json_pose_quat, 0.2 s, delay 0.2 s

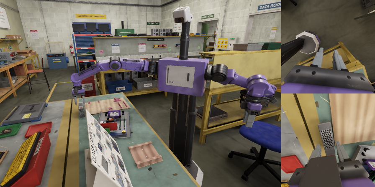R 401 -744 95, 0 0 -100, -77 64 0, 51. L 329 420 174, 0 0 -100, 99 17 0, 33. Base. Camera 1208 268 599, -83 -45 -34, -47 88 -2
{"right": {"position": [0.401, -0.744, 0.095], "rotation": [0.000, -0.423, 0.906, 0.000], "gripper": 0.051}, "left": {"position": [0.329, 0.420, 0.174], "rotation": [0.001, 0.644, 0.765, -0.001], "gripper": 0.033}, "base": [0.000, 0.000, 0.000]}

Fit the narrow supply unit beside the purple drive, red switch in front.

{"right": {"position": [0.401, -0.742, 0.067]}}
